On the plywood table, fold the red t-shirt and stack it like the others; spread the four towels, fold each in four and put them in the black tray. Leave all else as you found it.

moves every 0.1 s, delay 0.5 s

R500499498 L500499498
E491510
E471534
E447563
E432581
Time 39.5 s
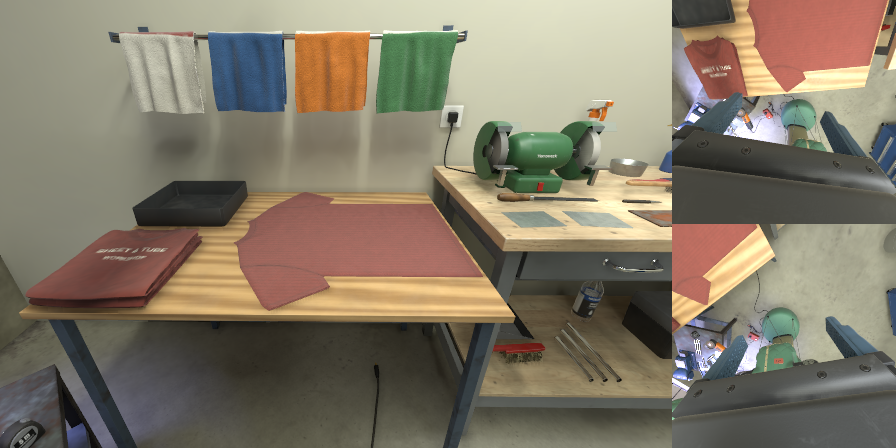C526 R590463344500600500595500468110e635450233 L463463437500600500595500468110e411459333 E519526

L501498498 E435577
E456552
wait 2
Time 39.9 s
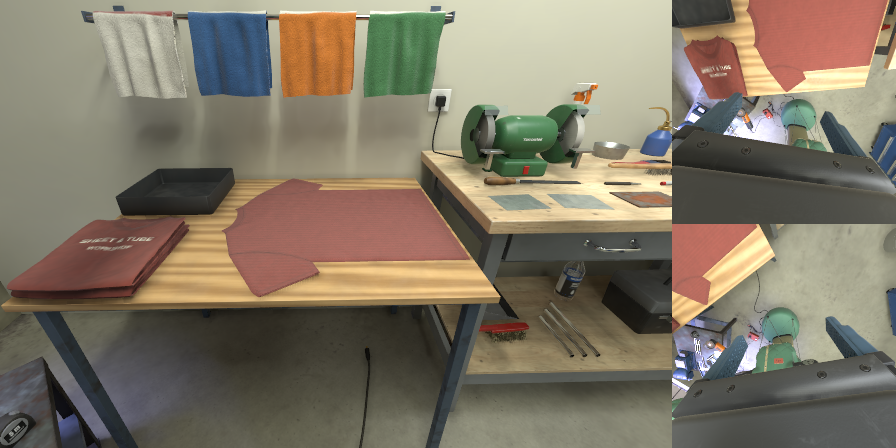C535 R574460356500600500598500481110e633447252 L435459431500600500598500480110e398455321 E511535

hold
hold
hold
hold
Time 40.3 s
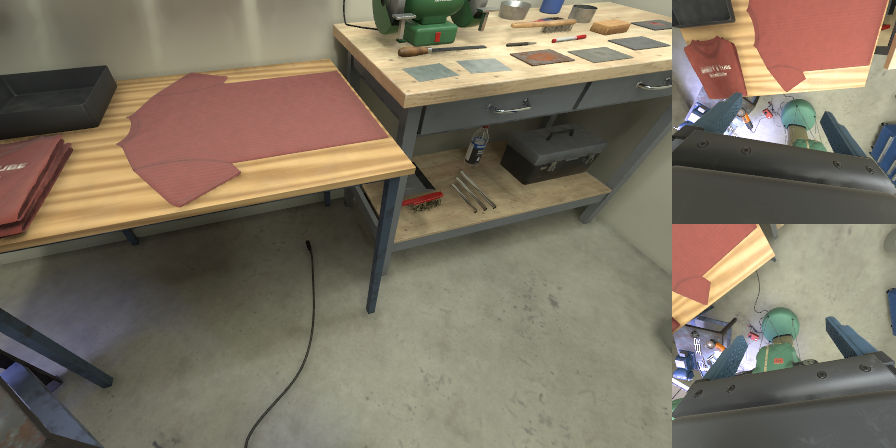C548 R549455369500600500600500499110e627442278 L399455418500600500600500499110e382451303 E500548

hold
R501496499 L501496498
R501491499e497493507 L501491498e505496509
R501485498e498486507 L501485499e504489509
R501480498e498481507 L501479498e504484509
R501476498e497480508 L500476498e506483510
R501473498e495480508 L500472498e508482512
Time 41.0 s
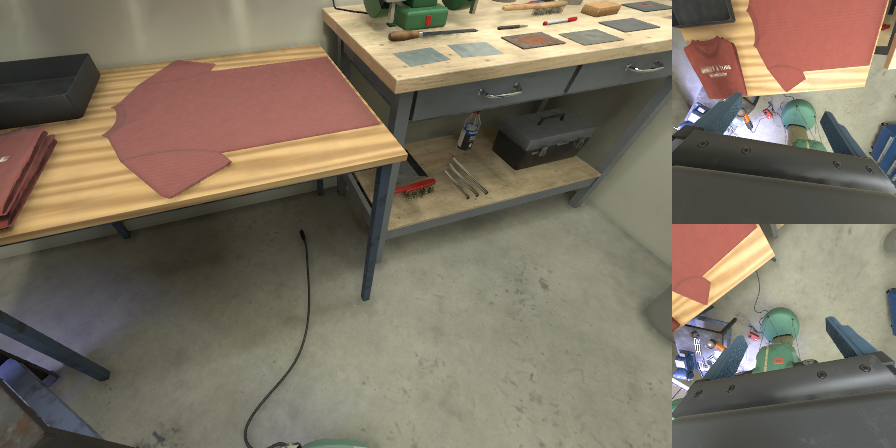C548 R548455369500600500600500500110e626443279 L398454417500600500600500499110e382451302 E500548

R501473499e495480508 L501473499e508483512
R501477499e496481508 L501476499e506483511
R501479499e497480507 L501478498e505483509
R501479498e497480507 L501478498e505483509
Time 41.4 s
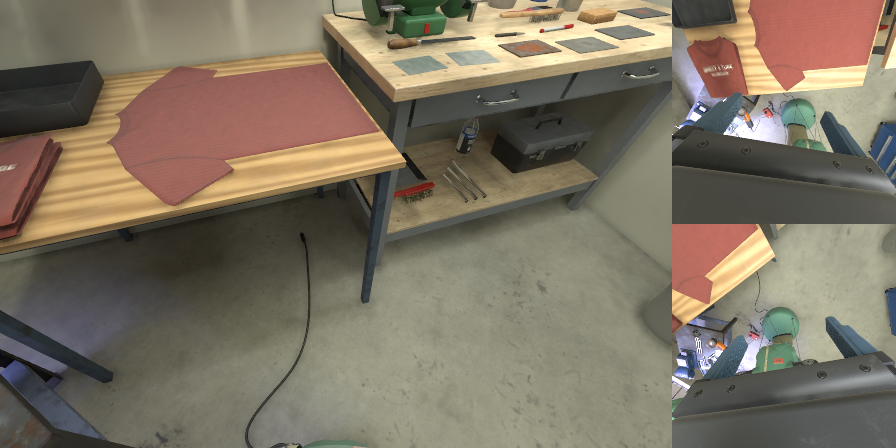C548 R548454369500600500600500500110e626443279 L398454417500600500600500499110e382452302 E500548

R500478498e497480507 L501478498e505483509
R501479498e497481508 L501478498e505483510
R501479498e497481508 L501478498e505483510
R501478499e497480508 L501477498e505483510
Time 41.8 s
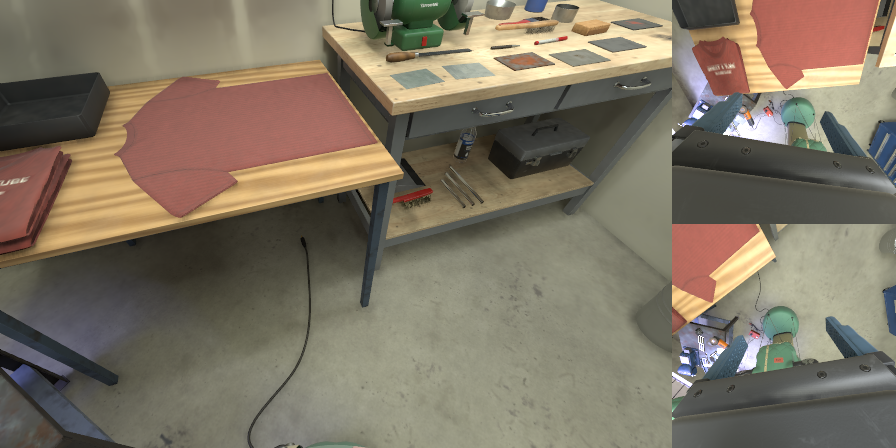C548 R548454369500600500600500500110e626442279 L398453418500600500600500499110e383450302 E500548

R501477499e496480507 L501477498e505482510
R501478498e497480507 L501478498e505483510
R501478498e497481507 L501478498e506483510
R501478498e497480508 L501478498e506483510
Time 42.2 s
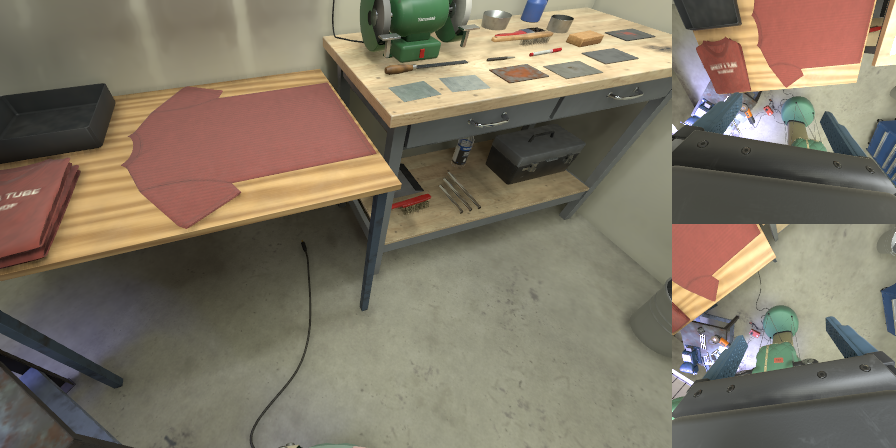C548 R548454369500600500600500500110e626442279 L398453417500600500600500499110e383450302 E500548

R501479498e497481508 L501479498e505484510
R501479498e497481508 L500478498e506484511
R500478499e496480508 L500478499e506483511
R500480499e497480508 L501480498e504483510
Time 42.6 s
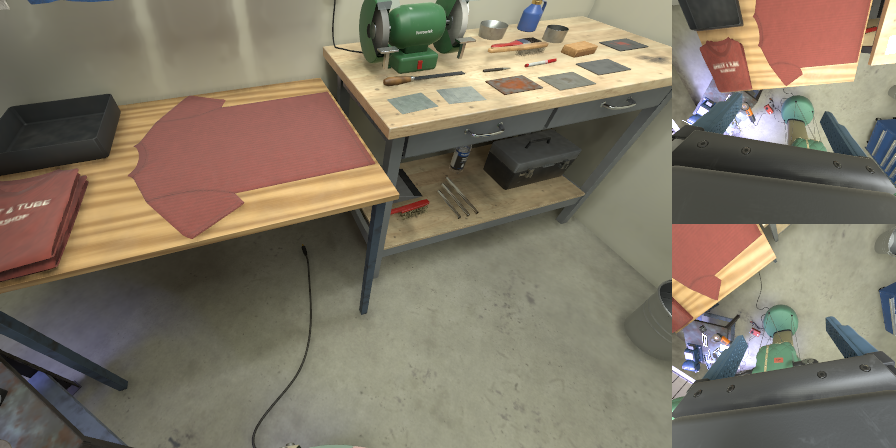C548 R548453369500600500600500500110e626443278 L398453417500600500600500499110e383451302 E500548

R501485498e499482507 L501484498e502484508
R501490498e499488507 L501489498e503491509
hold
R501498499
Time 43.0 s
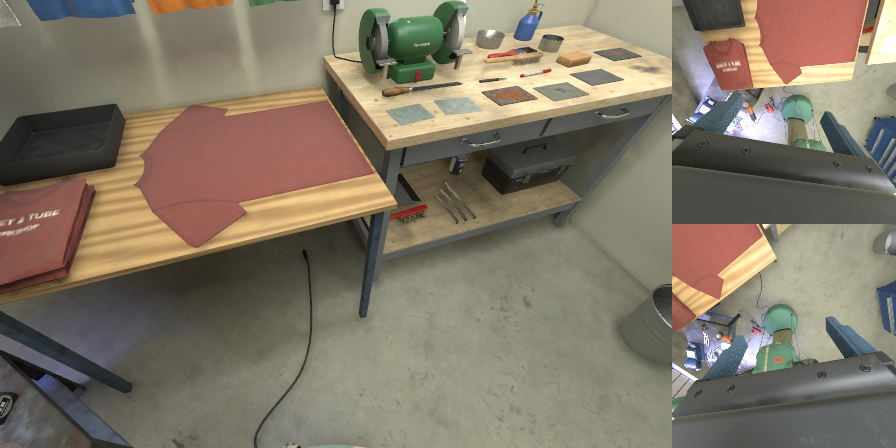C548 R548454369500600500600500500110e626442278 L398453417500600500600500499110e383450302 E500548

hold
hold
hold
E502501
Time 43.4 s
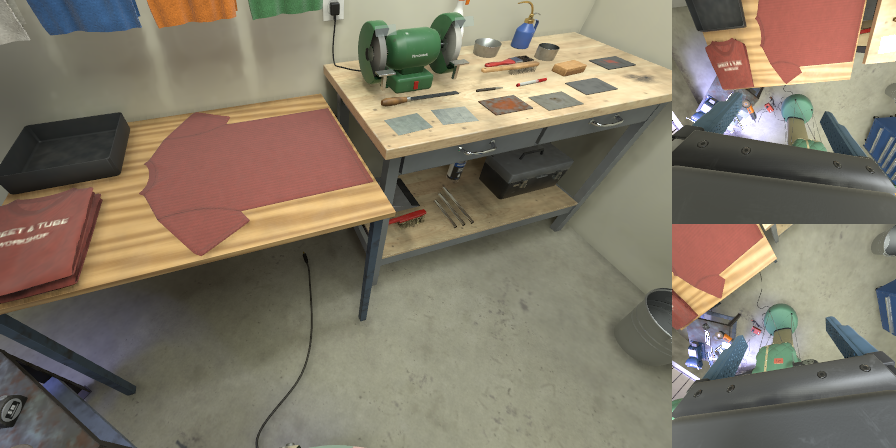C548 R548456369500600500600500500110e627442278 L398455417500600500600500499110e382451302 E500548

E519506
E548516
E582527
E612537
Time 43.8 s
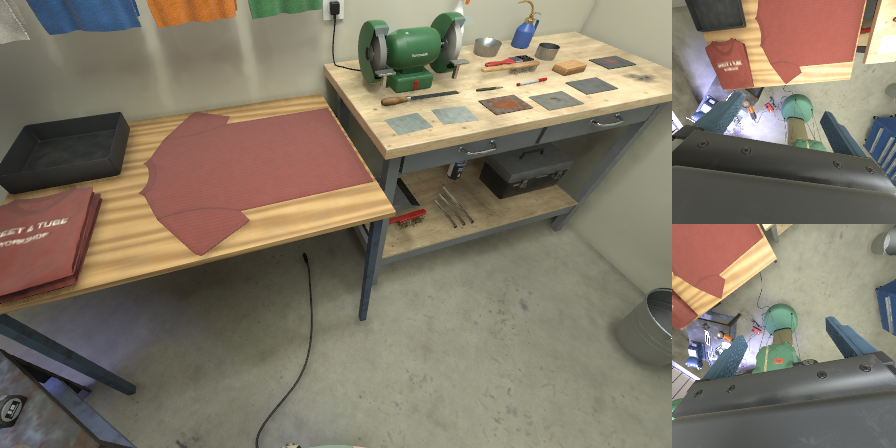C548 R548455369500600500600500500110e627442278 L398455417500600500600500499110e382451301 E500548

E630543
E636545
E626541
E602533
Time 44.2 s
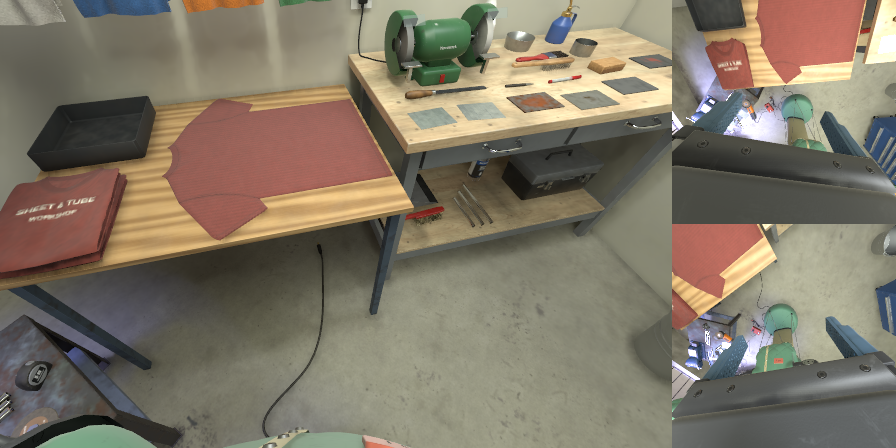C551 R570454360500600500599500483110e633441257 L430454432500600500599500483110e395450321 E510551

E568522
hold
hold
hold
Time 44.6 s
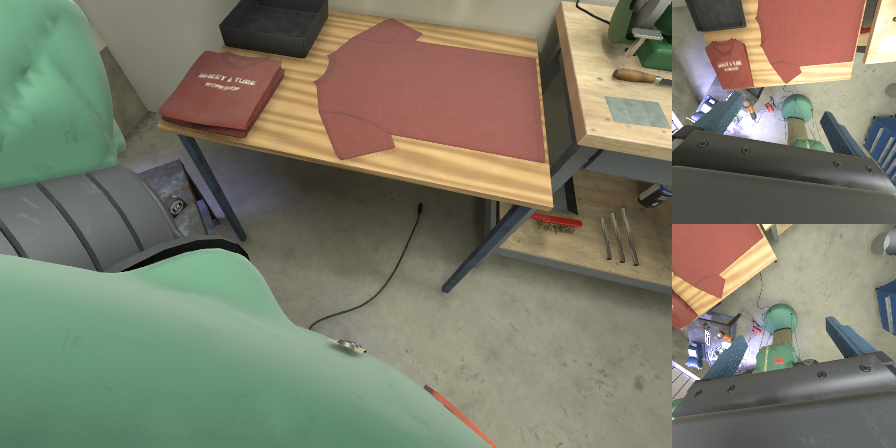C563 R632451299500600500570500429110e623438179 L560450439500600500570500429110e466446368 E545563

hold
hold
hold
hold
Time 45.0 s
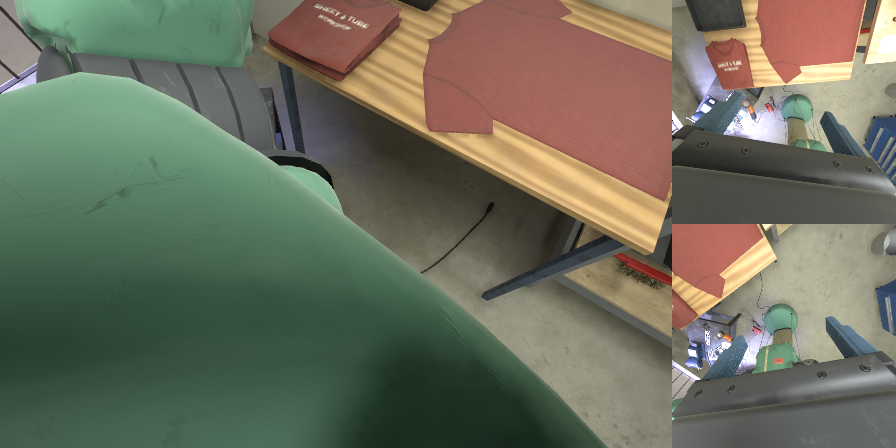C566 R641450276500600500557500418110e611437159 L594450427500600500557500418110e490445373 E555566

E489495
E464484
E431469
E399454
E375443
E364438
E368440
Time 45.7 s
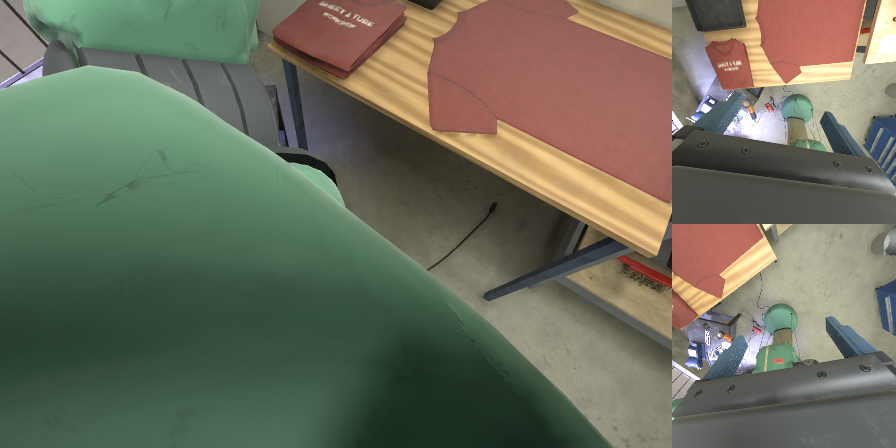C565 R639450282500600500561500421110e615438164 L585450430500600500561500420110e484446372 E552565

E387449
E419463
hold
hold
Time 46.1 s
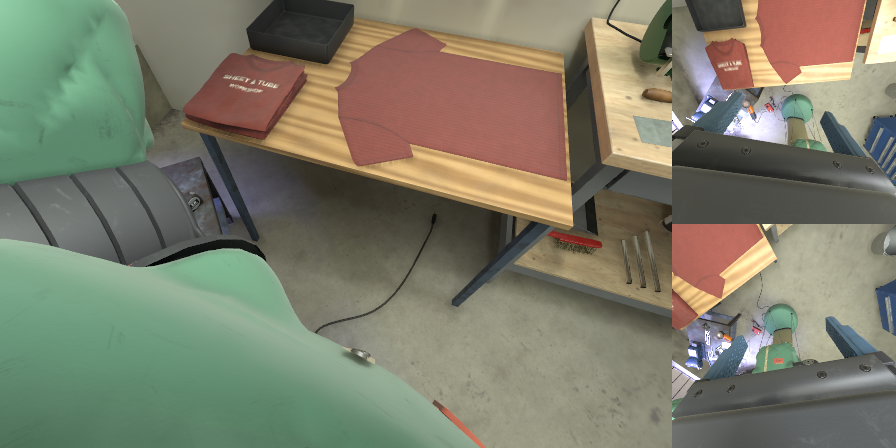C555 R609453330500600500587500451110e634440212 L502453445500600500587500451110e431449352 E529554

hold
hold
hold
hold
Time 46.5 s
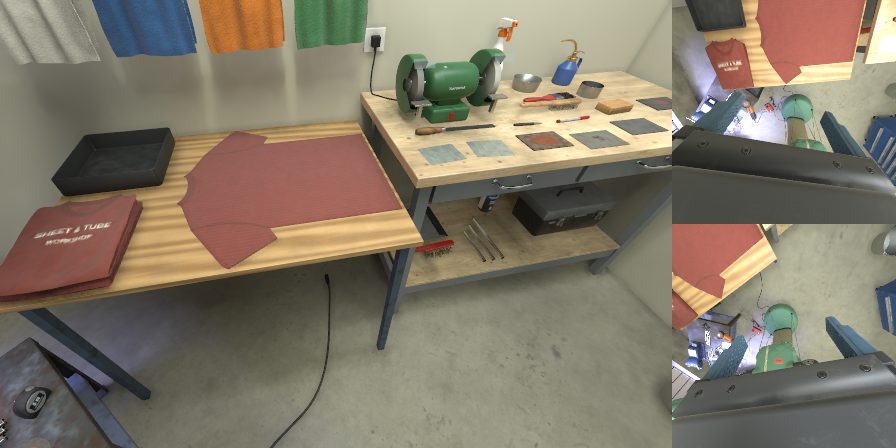C542 R554457366500600500600500495110e629444272 L406457420500600500600500495110e385453305 E503542

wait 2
B503500502
B507501505
B511501507
B514501510
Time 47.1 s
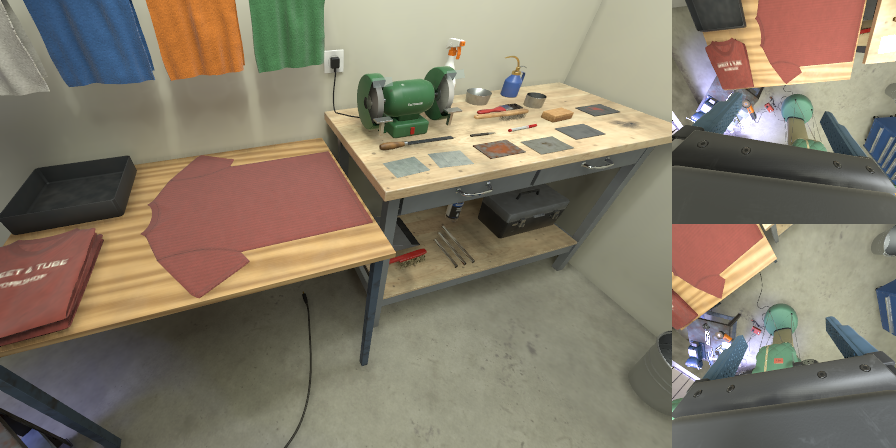C541 R548458368500600500600500500110e627445277 L398457416500600500600500500110e382453300 E500541

B518502512
B522503515
B525503517
B527503519
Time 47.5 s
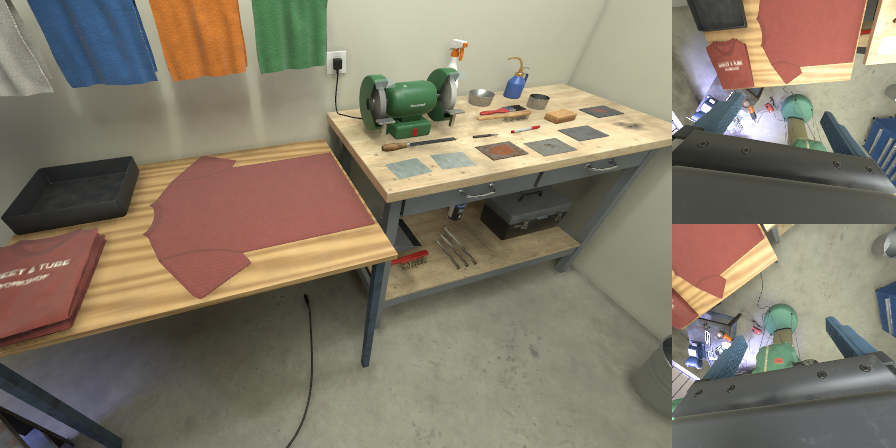C541 R548458368500600500600500500110e626445278 L398457416500600500600500500110e382453301 E500541

B529503520
B532504522
B534504523
B535504524
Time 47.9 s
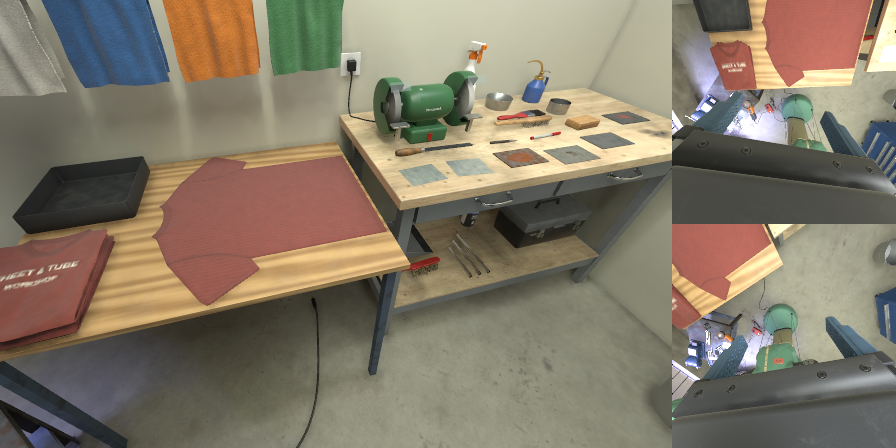C541 R548458368500600500600500500110e626445277 L398457416500600500600500500110e382453301 E500541

B535504524
B536504525
B535504524
B535504524
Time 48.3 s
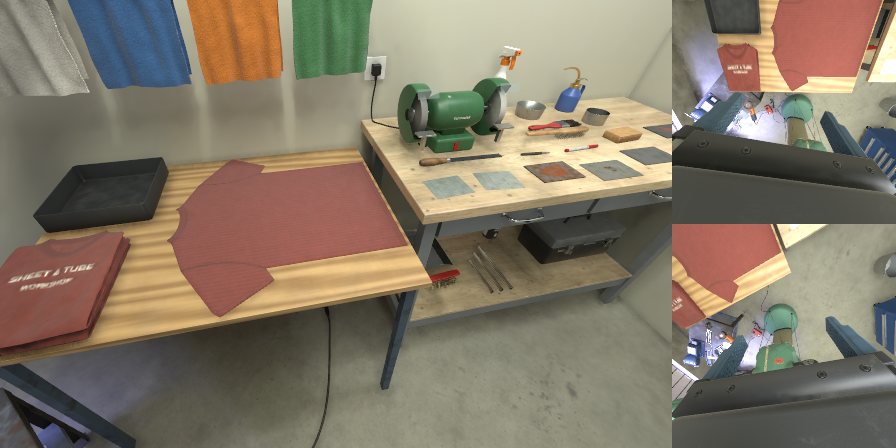C541 R548458368500600500600500500110e626445278 L398457416500600500600500500110e382453301 E500541

B533504523
B531504521
B530503520
B527503519
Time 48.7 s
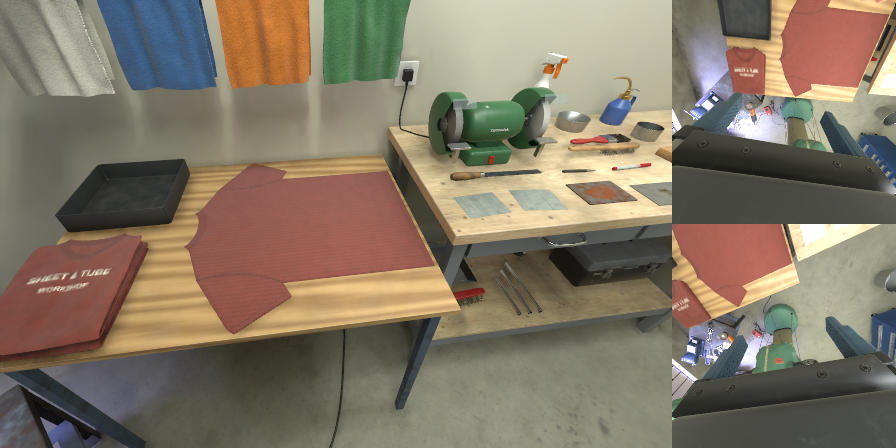C541 R548458368500600500600500500110e627445274 L398457416500600500600500500110e383453299 E500541

B524503517
B521502515
B518502512
B514502509
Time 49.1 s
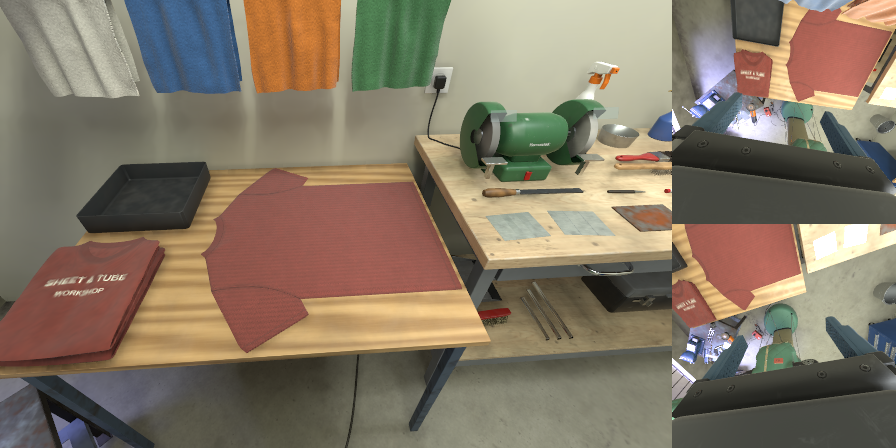C541 R548458368500600500600500500110e627445274 L398457416500600500600500500110e383453299 E500541

B511501507
B507500505
hold
hold
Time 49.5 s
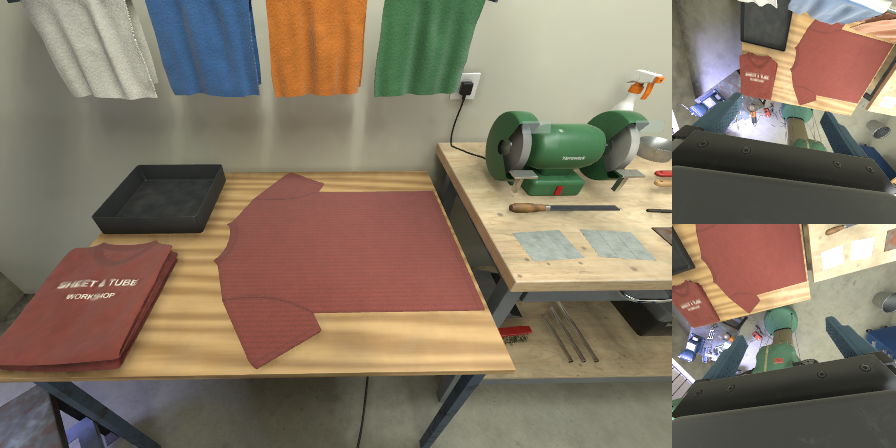C541 R548458367500600500600500500110e627445276 L398457415500600500600500500110e382453299 E500541

hold
hold
hold
hold
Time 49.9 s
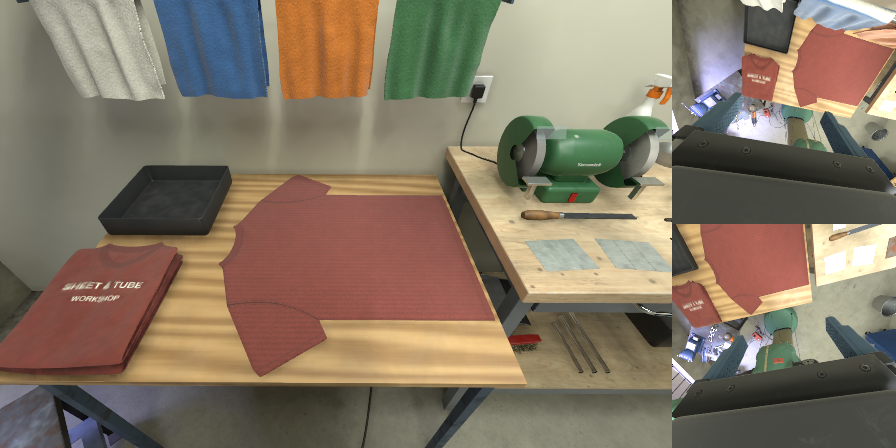C541 R548458367500600500600500500110e627445276 L398457415500600500600500500110e382453299 E500541

hold
L502501499
L503504499500501500500
R501498496 L503508501499502500500
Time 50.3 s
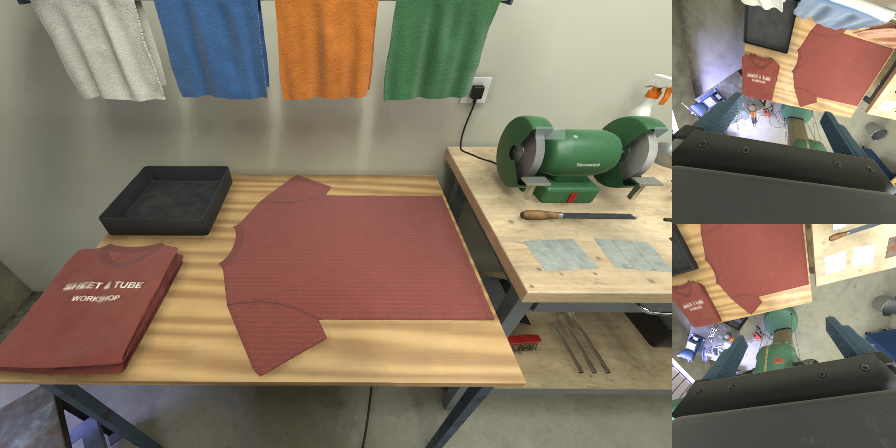C541 R548458368500600500600500500110e627445277 L398457416500600500600500500110e382453300 E500541

L504513503499502500500
L506518506498502500500
L506522508498503500500e499516521
L508527510498504500500e496519523
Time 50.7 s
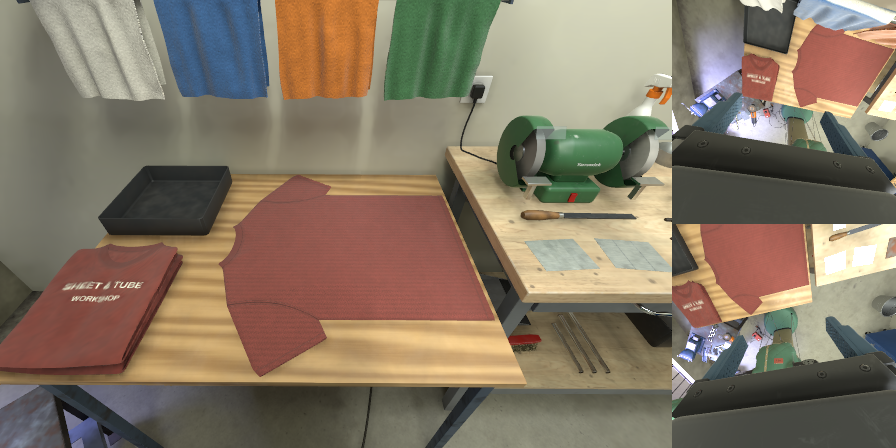C541 R548458368500600500600500500110e627445277 L398459416500600500600500499110e381453300 E500541

L508531509498505500500e496520522
L509534508497505500500e496521522
L510536508498505500500e495523524
L512539509498506500500e495525525
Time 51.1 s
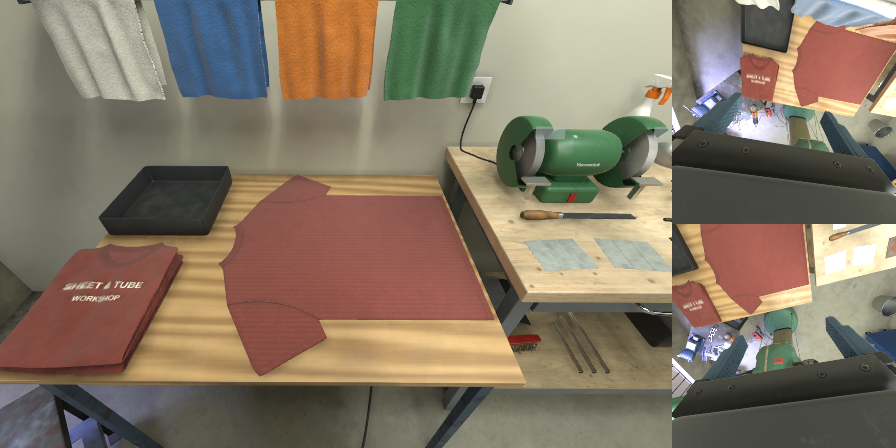C541 R548458368500600500600500500110e627445277 L400466420500600497600500495110e380457304 E500541

L513542508497507499500e494528525
L514544508498507499500e493530526
L514546507498507499500e492532524
L514547505498508499500e491534523
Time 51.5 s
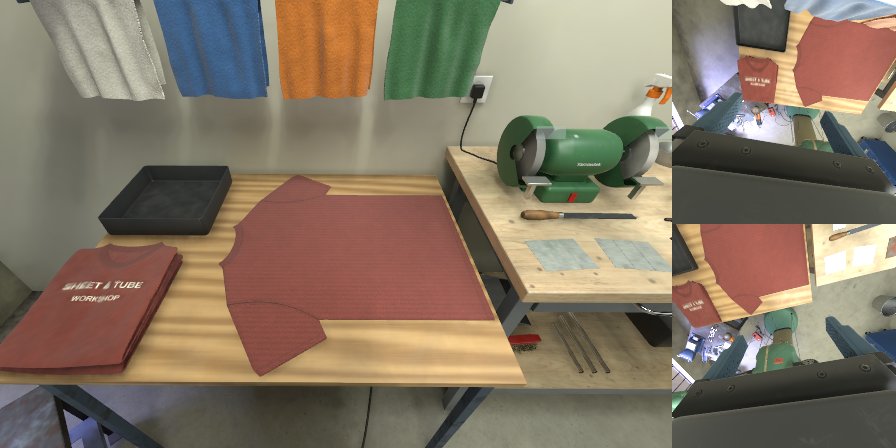C541 R548458367500600500600500500110e627445276 L404482424499600493599500488110e375464309 E500541

L515546502499508499500e491534522
L515546500499508498500e490536521
L516547499500508498500e490538520
L515546498500508498500e490539519
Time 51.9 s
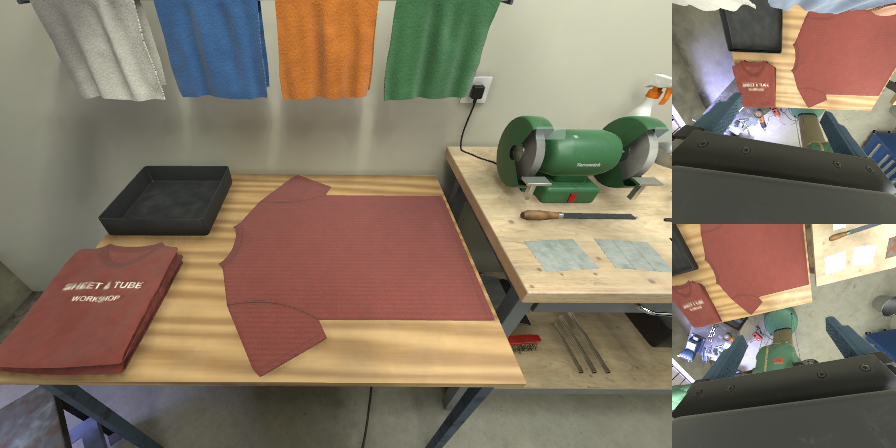C541 R548458368500600500600500500110e627445277 L409502428499599490597498477110e369476316 E500541

L515545496501508497500e489541517
L514541494501508497500e488540513
L514541492502508497500e488542513
L514538490503508497500e488541510
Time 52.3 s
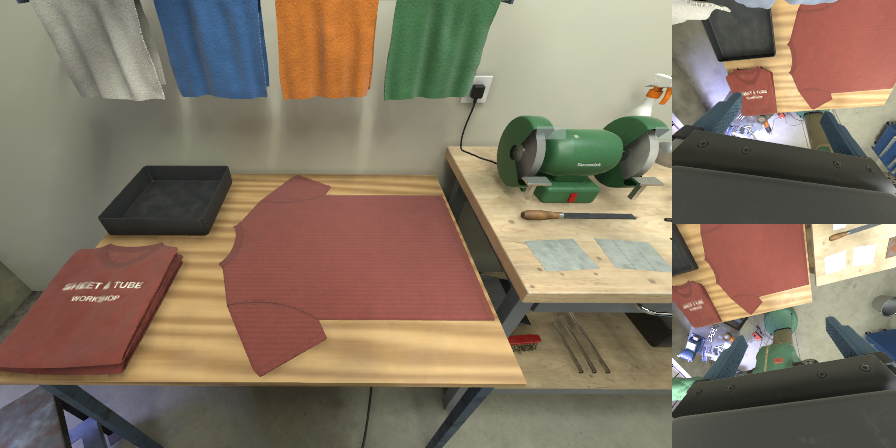C541 R548458367500600500600500500110e627445276 L415522429500599488594496466110e362489321 E500541

L511535489503508497500e488540507
L510532488504507497500e488540506
L510530487504506497500e488541504
L509529486505506497500e489539502
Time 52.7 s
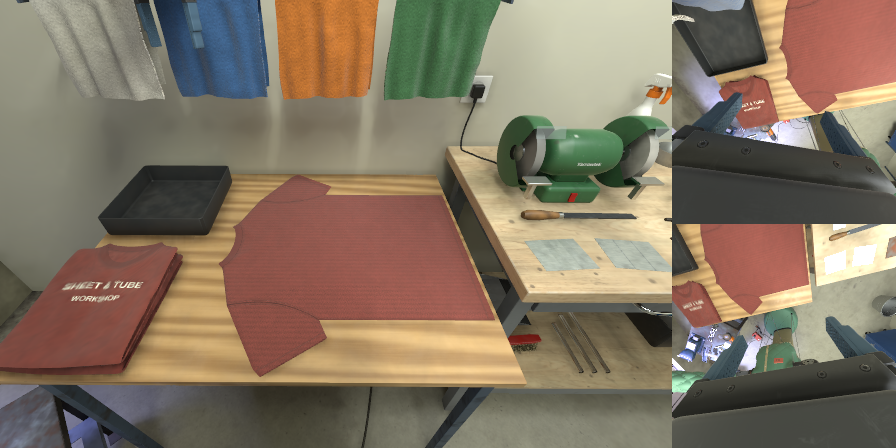C541 R548458367500600500600500500110e627445276 L421542427503599490589493454110e355506325 E500541

L508528485505507497500e489538500
L508529483505507498500e490536499
L511533480505507499500e491535498
L515539475504508501500e492534497
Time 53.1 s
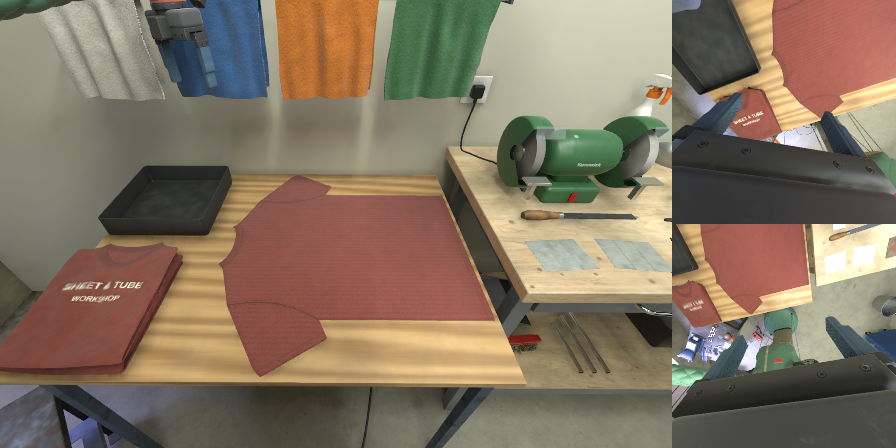C541 R548458367500600500600500500110e627445276 L426557423506600495583492445110e347523325 E500541

L519548469503511503500e495532499
L524558462502514505500e499532502
L529564453501516506500
L531568445500518507500
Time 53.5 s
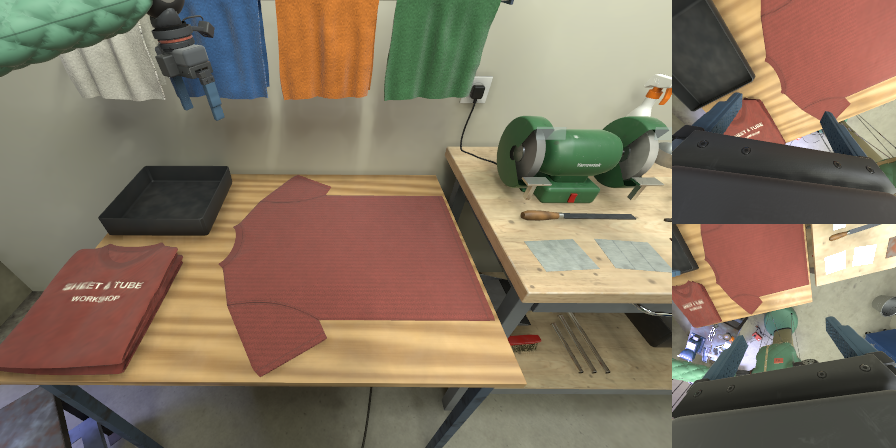C541 R548457367500600500600500500110e627445276 L430573415509600503575496435110e341537322 E500541

L530564441499518506500
L528558438499518504500
L525551438498517503500
L522543440498516502500e503521502
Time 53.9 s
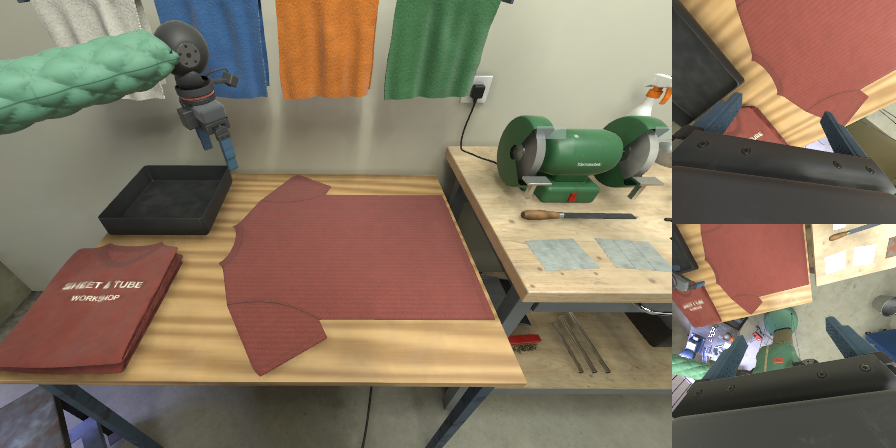C541 R548457367500600500600500500110e627445277 L439595400503600505562502422110e338550320 E500541

L519538440498515501500e503518501
L516530444498514500500e502516500
L515526446498513499500e503517500
L513520451498511499500
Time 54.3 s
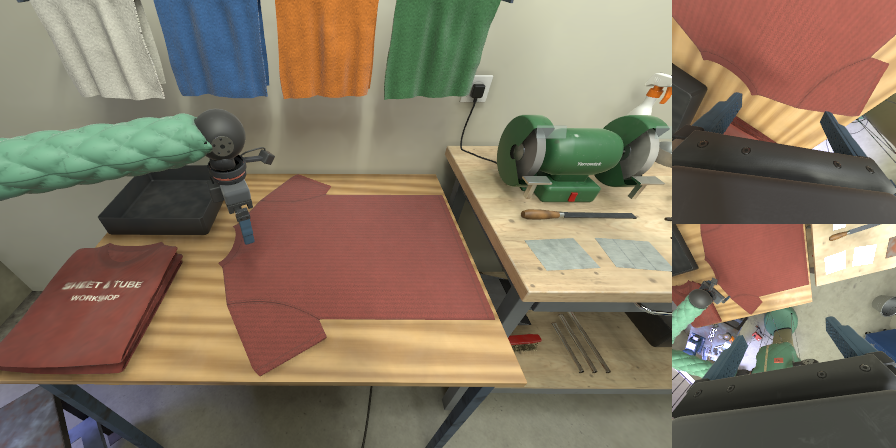C541 R548457367500600500600500500110e627445277 L452624371496600504536505407110e338561320 E500541

L510515457498510499500
L509512462499509499500
L507509467499507498500
L505506474499506498500
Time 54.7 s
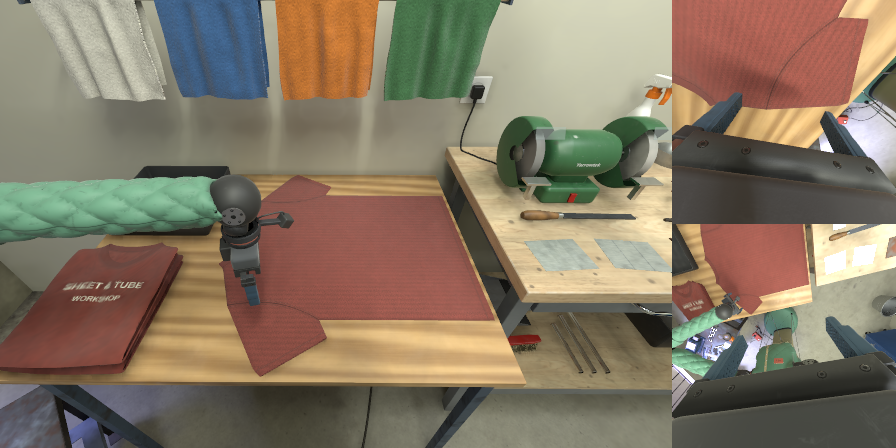C541 R548458368500600500600500500110e627445277 L458638348497600502517503401110e338569320 E500541

L504504480499504499500
L503502486499503500500
L502500493
L501499497
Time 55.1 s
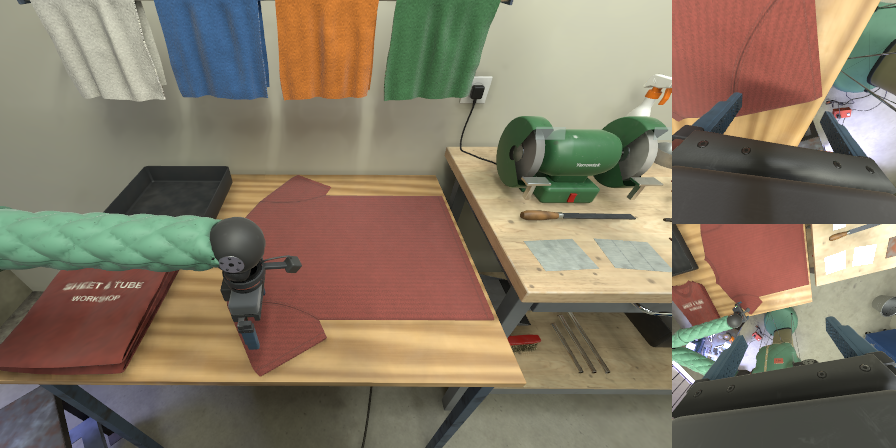C541 R548458368500600500600500500110e627445277 L461643334499600501505501400110e338574319 E500541

hold
hold
hold
hold
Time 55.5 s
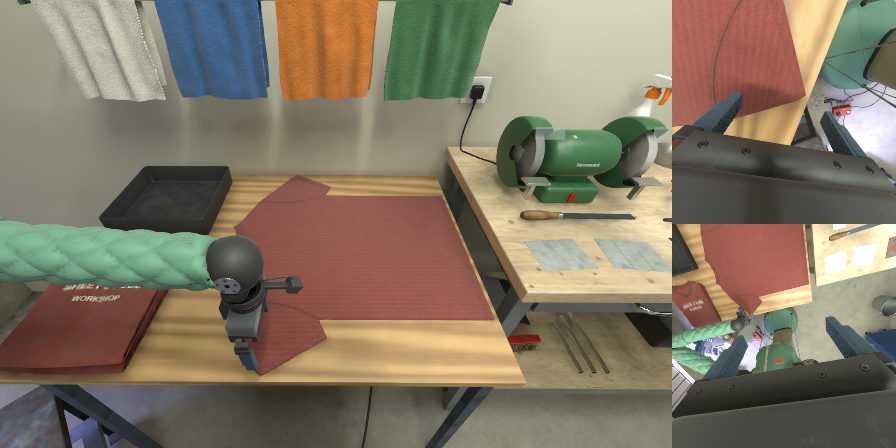C541 R548458368500600500600500500110e627445277 L462644328500600500501500400110e338576319 E500541

L501498498
L501497498
hold
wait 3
R500499499500500501500
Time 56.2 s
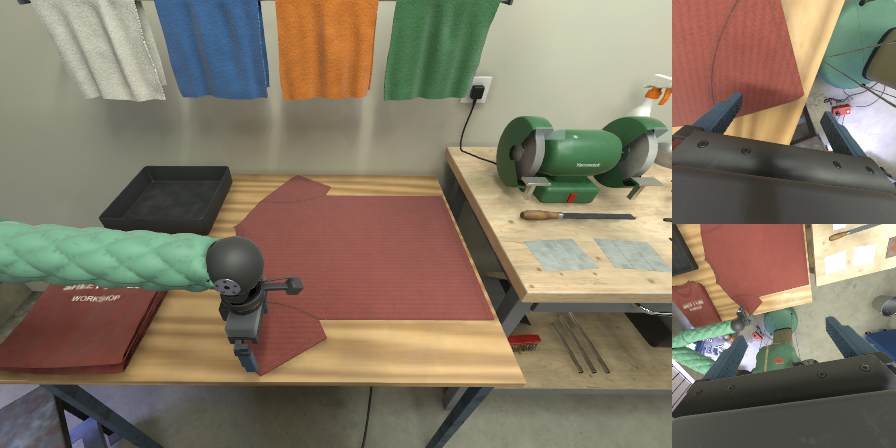C541 R548458368500600500600500500110e627445277 L462644327500600500501500400110e338576319 E500541

R497501500500500502500
R494503501500501503500
R490504501500502505500
R487505502501502507500
R483506503500502509500
R480506503499503511500
R477507503499504513500
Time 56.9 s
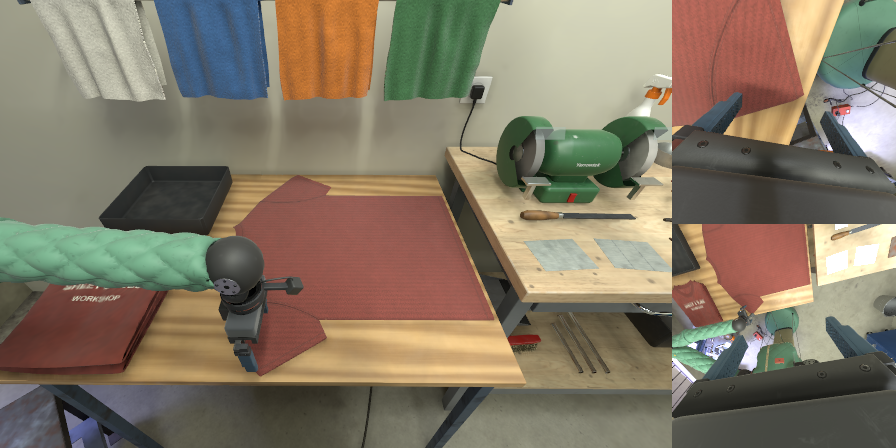C541 R546459369498600500600502499110e627445278 L462644328500600500501500400110e338576319 E500541

R475506503499505514500
R472505502498506516500e506516522
R469503502496507518500
R467502502494508520500
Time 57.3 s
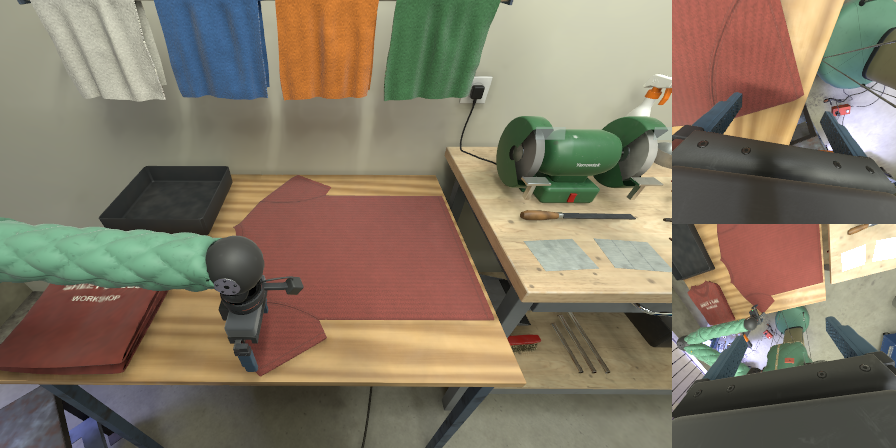C541 R539462370485599500599515495110e628448282 L462644327500600500501500400110e338576319 E500541

R467498501493509521500
R466495500491510522500e509521524
R467491499489510523500e510524526
R469488499487511524500e510525525
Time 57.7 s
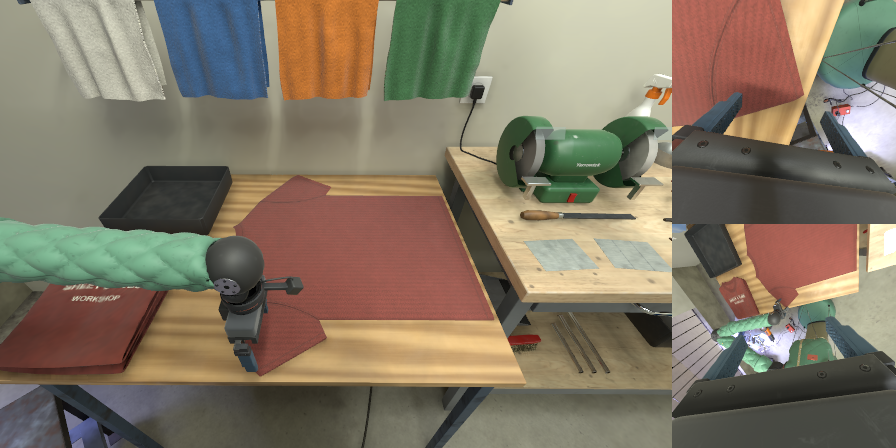C541 R528464372466594499593534488110e632453287 L462644327500600500501500400110e338576319 E500541

R471483500484512525500e511526524
R474479501481513526500e511527524
R479475502478513527500e511529523
R485472504476513527500e512532522
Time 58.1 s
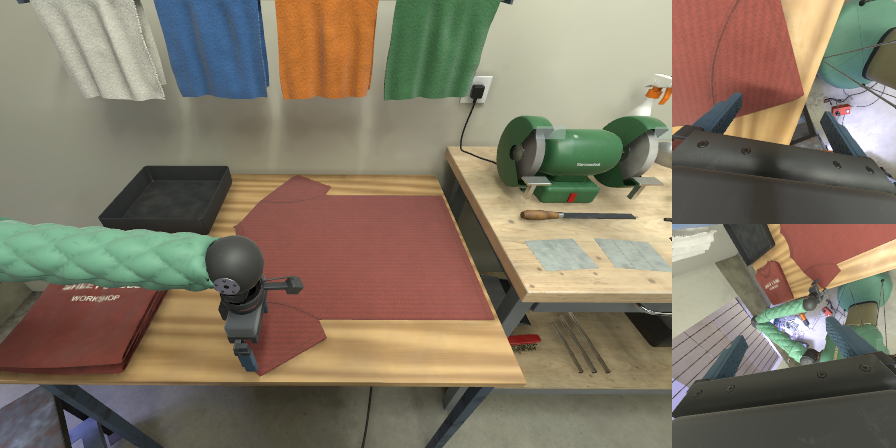C541 R513463373439579495576557470110e636460294 L462644327500600500501500400110e338576319 E500541

R490470508473513527500e512533523
R497468512471513527500e512534522
R504470514469512527500e512534520
R511471518467511527500e513536518
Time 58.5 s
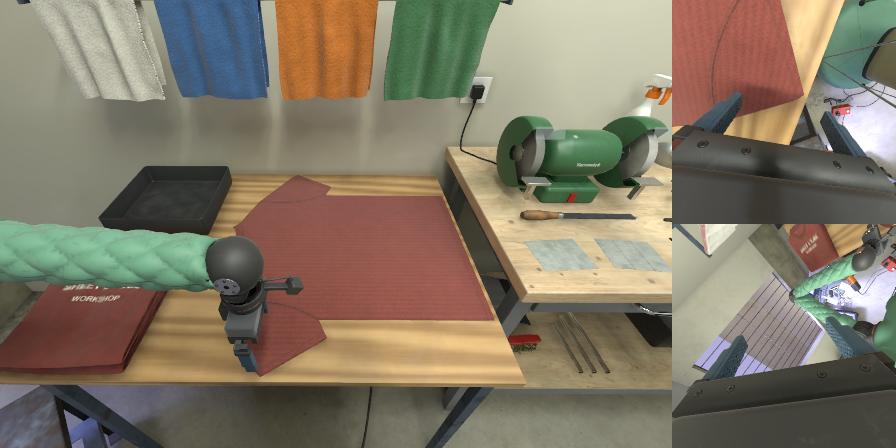C541 R500455374411545493540568438110e642471301 L462644327500600500501500400110e338576319 E500541

R518472522464510528500e513537518
R525476526462510528500e513538516
R530483529462509527500e512538514
R536489532461508528500 Le500499501
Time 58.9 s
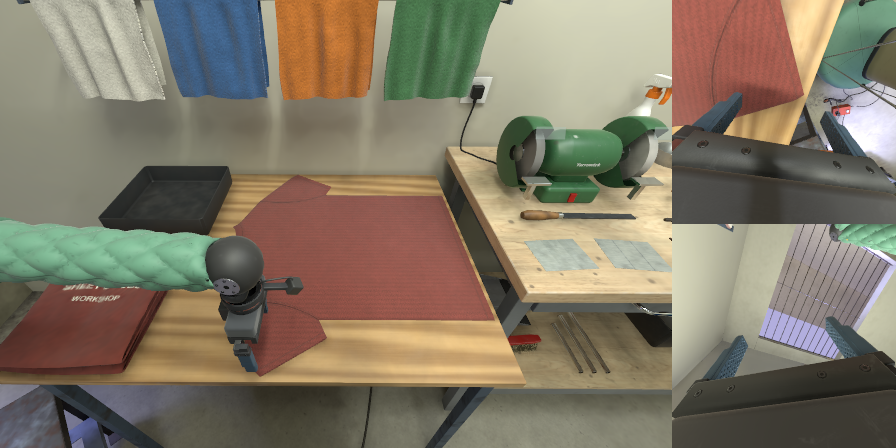C541 R498442379400506500502543410110e648483308 L462644327500600500501500400110e338576319 E500541

R538497533462507527500
R542506534461507527500
R542517533461507526500 L500500499
R540527532462507524500e510534505
